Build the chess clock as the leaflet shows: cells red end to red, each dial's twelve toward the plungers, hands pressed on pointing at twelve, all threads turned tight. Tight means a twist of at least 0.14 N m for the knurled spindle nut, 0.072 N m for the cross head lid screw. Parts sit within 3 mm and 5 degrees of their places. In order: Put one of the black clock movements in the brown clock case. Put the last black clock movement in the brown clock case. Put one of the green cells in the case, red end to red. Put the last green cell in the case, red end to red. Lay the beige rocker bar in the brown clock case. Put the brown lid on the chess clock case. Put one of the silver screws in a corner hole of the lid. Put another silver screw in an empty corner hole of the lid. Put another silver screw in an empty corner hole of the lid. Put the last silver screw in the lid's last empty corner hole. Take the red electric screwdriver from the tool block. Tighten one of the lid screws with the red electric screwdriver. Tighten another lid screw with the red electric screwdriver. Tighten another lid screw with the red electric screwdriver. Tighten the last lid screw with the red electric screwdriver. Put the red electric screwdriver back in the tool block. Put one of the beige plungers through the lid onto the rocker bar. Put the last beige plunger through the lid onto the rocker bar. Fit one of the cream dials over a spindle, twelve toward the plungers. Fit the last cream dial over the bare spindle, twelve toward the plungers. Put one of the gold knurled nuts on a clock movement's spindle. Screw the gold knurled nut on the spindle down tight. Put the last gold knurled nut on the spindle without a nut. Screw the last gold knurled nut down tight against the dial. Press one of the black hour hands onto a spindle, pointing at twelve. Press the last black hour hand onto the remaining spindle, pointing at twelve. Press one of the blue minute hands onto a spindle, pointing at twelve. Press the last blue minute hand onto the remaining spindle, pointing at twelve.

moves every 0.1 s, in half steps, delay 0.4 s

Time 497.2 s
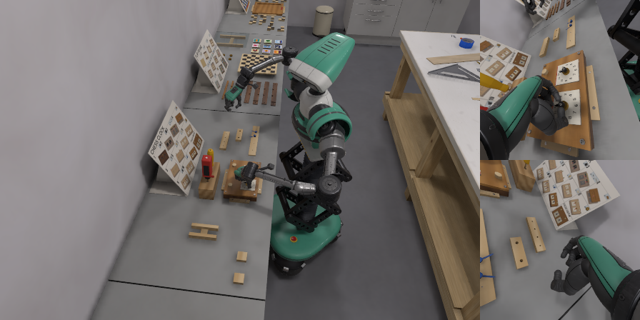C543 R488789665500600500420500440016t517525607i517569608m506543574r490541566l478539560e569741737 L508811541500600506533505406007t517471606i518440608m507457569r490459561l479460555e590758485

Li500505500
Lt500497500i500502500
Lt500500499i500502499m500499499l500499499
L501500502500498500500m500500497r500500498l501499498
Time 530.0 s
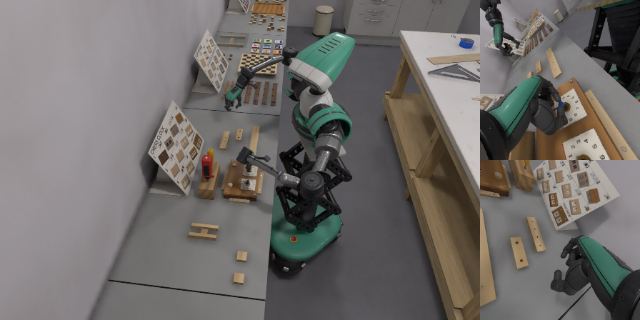C543 R488789665500600500420500440016t517525607i517569608m506543574r490541566l478539560e569741737 L511808566500600508488508401002t517467606i518443608m506457572r490460564l479461558e572759490

Ll501499498
Lm500500498r500499498l501499498
Li500502499
Lt500498499
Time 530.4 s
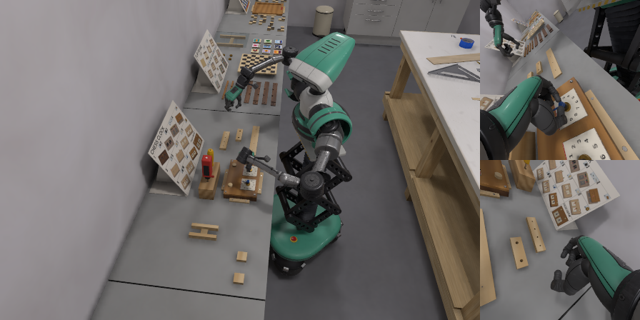C543 R488789665500600500420500440016t517525607i517569608m506543574r490541566l478539560e569741737 L511808566501600508489508401002t517466606i519443607m506457571r490460564l478461558e572759490

Lt500496498i500503498
hold
L500502500
L500504500m500500501r499500501l500500501
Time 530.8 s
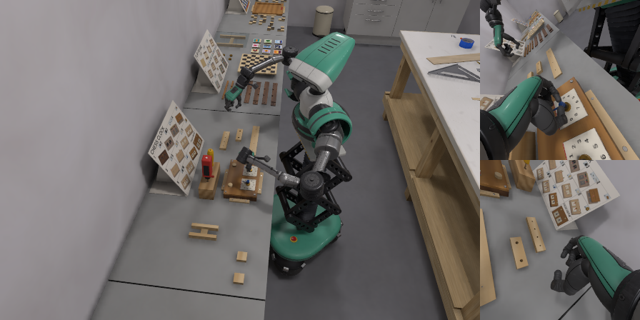C543 R488789665500600500420500440016t517525607i517569608m506543574r490541566l478539560e569741737 L511808566501600508489508401001t517466606i519443607m506457570r491459562l479460556e572759490

hold
Li501504498
Lt501496498i501505498
hold
Lt501494498i501506498m500500499r500500499l500500499
hold
Lt500493497i501507497
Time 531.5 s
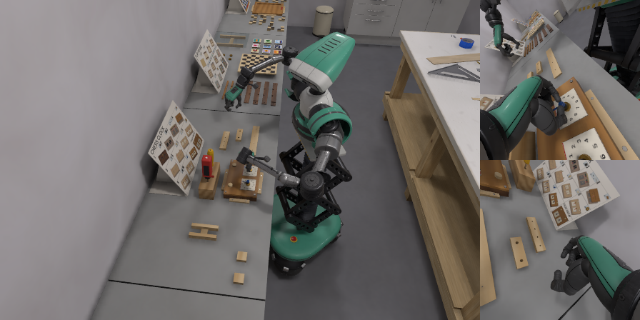C543 R488789665500600500420500440016t517525607i517569608m506543574r490541566l478539560e569741737 L511808566500600508489508401001t517466606i519443607m506457570r490459563l479460557e572759490

hold
Lt501491496i502508496m500499499r500499499l501500499
hold
Lt501490495i501509495m500500499r500500498
hold
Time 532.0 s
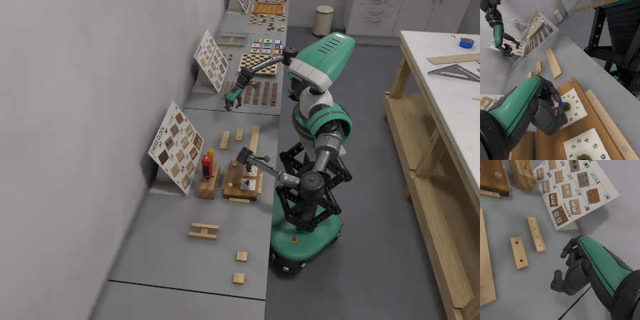C543 R488789665500600500420500440016t517525607i517569608m506543574r490541566l478539560e569741737 L511808566500600508489508401001t517466606i519443607m506457569r490459562l478460556e572759490

Lt502489494i501510494m500500499r500500499l500500499
L500506500
Lt502488494i503511494m500500499r500499499
hold
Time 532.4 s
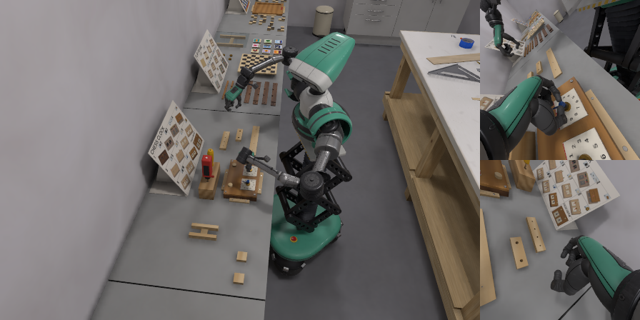C543 R488789665500600500420500440016t517525607i517569608m506543574r490541566l478539560e569741737 L511808566501600508489508401001t517466606i519443607m506456568r490459560l479460555e572759490

Lt502487493i500513493m500500499l500500499
Lt504486492m500500499r500500499
hold
Lt504485492i502514492m500500499l500499499
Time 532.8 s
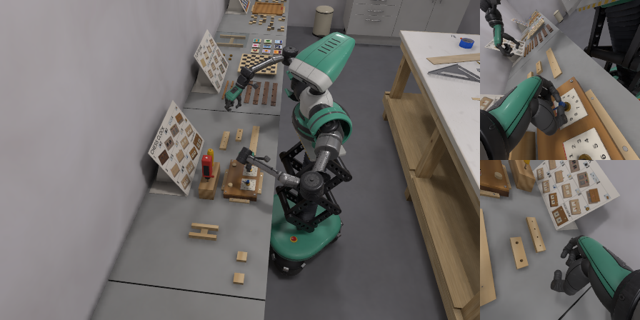C543 R488789665500600500420500440016t517525607i517569608m506543574r490541566l478539560e569741737 L510808566500600508489508401001t517466606i525444607m506456567r490458560l479460554e572759490

hold
Lt502484491i503515491m500499499r500499499
hold
Lt502483490i503516490m500500499r500499499l501500499
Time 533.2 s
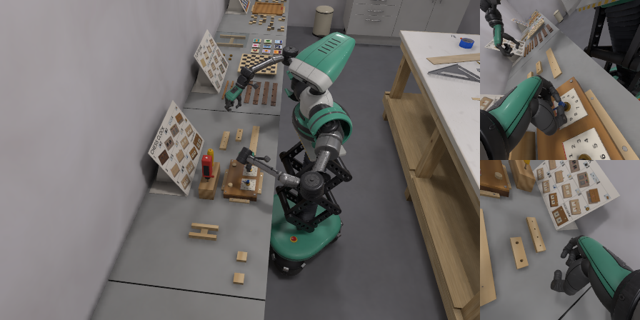C543 R488789665500600500420500440016t517525607i517569608m506543574r490541566l478539560e569741737 L511808566500600508489508401001t518466606i518443608m506456566r490458559l478460553e572759490

hold
Lt502482489i503517489m500500499r500500499
hold
Lt503480488i504518488m500499499
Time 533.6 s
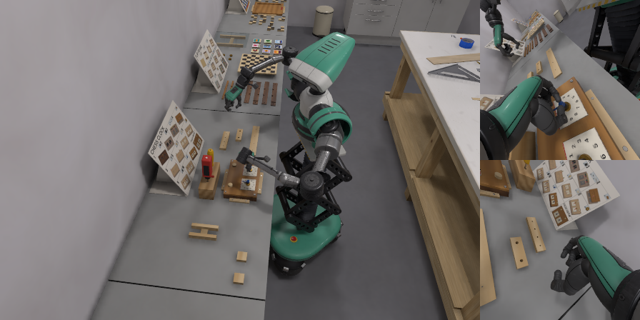C543 R488789665500600500420500440016t517525607i517569608m506543574r490541566l478539560e569741737 L510808566500600508489508401001t518466606i519443608m506455565r490458558l478459553e572759490

hold
hold
hold
hold
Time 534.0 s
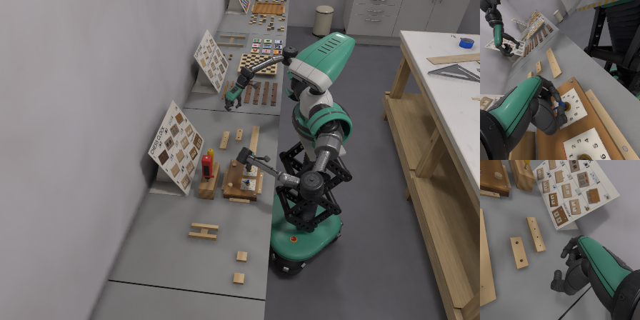C543 R488789665500600500420500440016t517525607i517569608m506543574r490541566l478539560e569741737 L511808566500600508489508401001t518466606i519443608m506455564r490457557l479459552e572759490

Li504518488m500500499r499499499l500499499
hold
hold
L502506499500494500500
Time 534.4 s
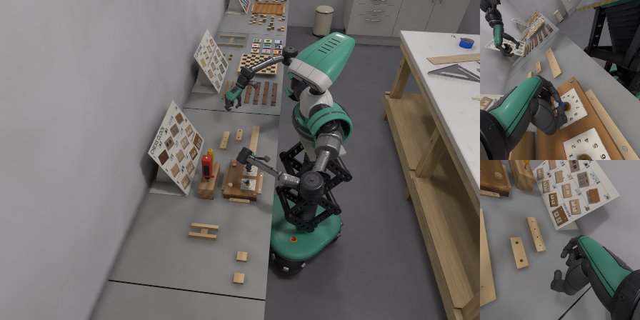C543 R488789665500600500420500440016t517525607i517569608m506543574r490541566l478539560e569741737 L510808566500600508489508401002t518466606i519443607m506455563r490457556l478458551e572759490

L502506499500490500500
L502508499
L500512500
L500514500
L502516499
L502518499
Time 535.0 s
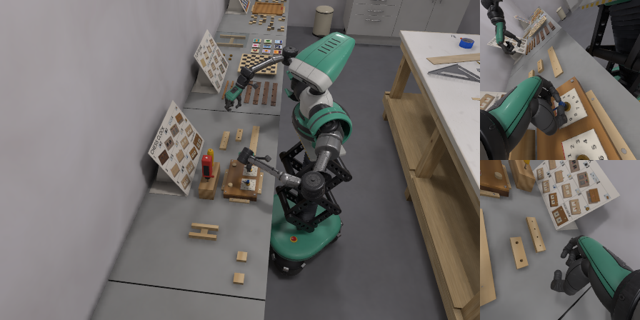C543 R488789665500600500420500440016t517525607i517569608m506543574r490541566l478539560e569741737 L511808566500600508493508401002t518465606i519443607m506455563r490457556l478458551e573759490

L501518502
hold
hold
hold
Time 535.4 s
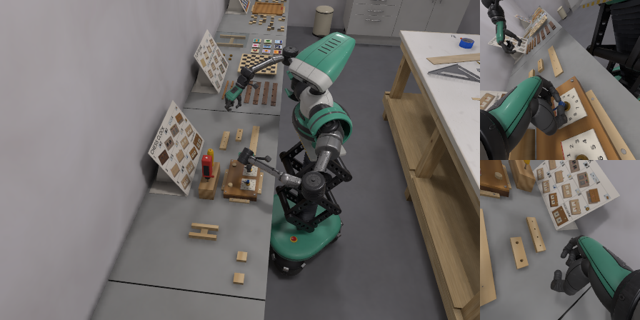C543 R488789665500600500420500440016t517525607i517569608m506543574r490541566l478539560e569741737 L510809566500600508493508401002t518465606i519443607m506455563r490457556l478458551e573759490

L503510501
L503504501
L503500501
L503496501
L501494502
Lt502484491i503514491
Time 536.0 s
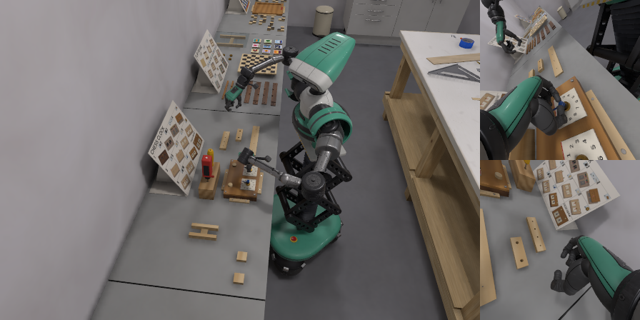C543 R488790665500600500420500440016t517525607i517569608m506543574r490541566l478539560e569741737 L510809566500600508493508401002t518466606i519443607m506455563r490457556l478458551e573759490

L501498502t500494497i501505497
Lt500501500i500499500
Li500498500
L502494499t500502500i499497500
L502474496t500503501i499497500
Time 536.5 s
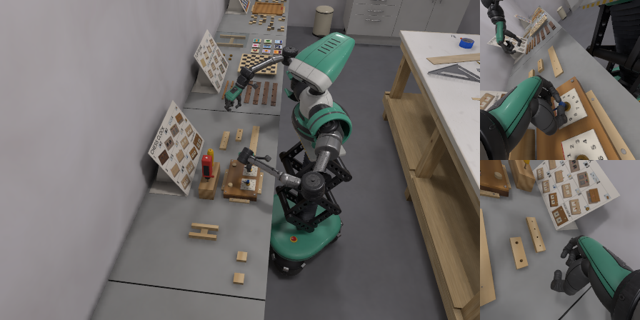C543 R488789665500600500420500440016t517525607i517569608m506543574r490541566l478539560e569741737 L511808566500600508493508401002t518466607i518443608m506455563r490457556l478458551e573759490

L504450488500498500500t501502500i500497500m500500501
L512426462497492499500t500507500i499492500m500501505r500500503l500500503
L520416434497486499500t499510500i498488500m500501506r500502506l501502505
L530422404494480499500t497513501i498484499m500500506r501504505l501502506
L536436386494476499500t497514508i498483507m500500506r500502505l500501503
